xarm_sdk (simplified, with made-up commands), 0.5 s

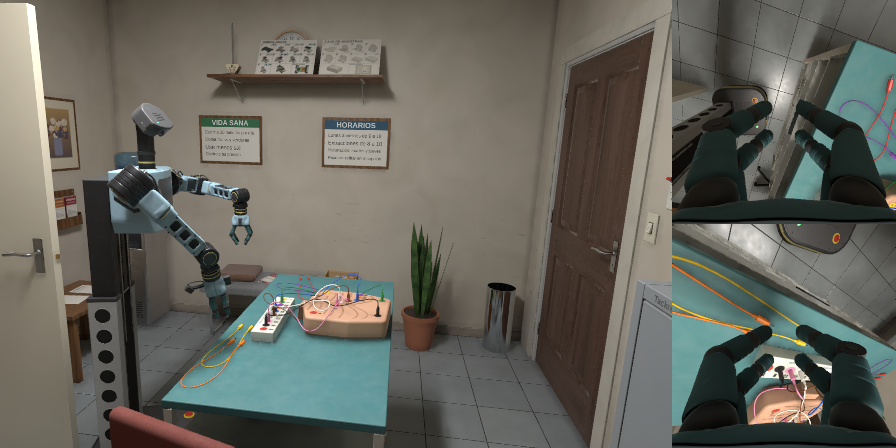R 360 -324 120, 15 28 -95, -24 94 24, 24, tips 18 -20 131, 19 20 131, -19 20 131, -19 -20 131. L 372 318 207, 0 10 -100, 100 0 0, 24, tips 19 20 131, 19 -20 131, -19 -20 131, -19 21 132. Base. Camera 560 -1738 693, 13 97 -19, 99 -12 2
right.set_servo_cartesian([359.6, -323.9, 120.4, 166.0, 12.1, -168.7])
right.set_gripper_position(179)
right.move_thumb(18.3, -19.6, 131.0)
right.move_index(18.6, 20.1, 131.2)
right.move_middle(-18.6, 20.0, 131.3)
right.move_ring(-18.6, -19.6, 131.2)
left.set_servo_cartesian([371.5, 317.8, 207.1, 180.0, -5.6, 90.1])
left.set_gripper_position(180)
left.move_thumb(18.6, 20.0, 131.5)
left.move_index(18.6, -19.9, 131.2)
left.move_middle(-18.6, -20.3, 131.4)
left.move_ring(-18.6, 20.7, 131.6)
base.move(0.0, 0.0, 0.0)

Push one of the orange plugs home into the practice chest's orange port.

right.set_servo_cartesian([360.5, -334.2, 120.7, 156.3, 8.1, -189.7])
right.set_gripper_position(177)
right.move_index(18.6, 19.9, 130.8)
right.move_middle(-18.6, 20.3, 131.1)
right.move_ring(-18.6, -19.5, 131.2)
left.set_servo_cartesian([371.6, 318.1, 207.0, 179.9, -5.6, 90.1])
left.move_index(18.6, -20.0, 131.2)
left.move_middle(-18.6, -20.2, 131.3)
left.move_ring(-18.6, 20.4, 131.5)
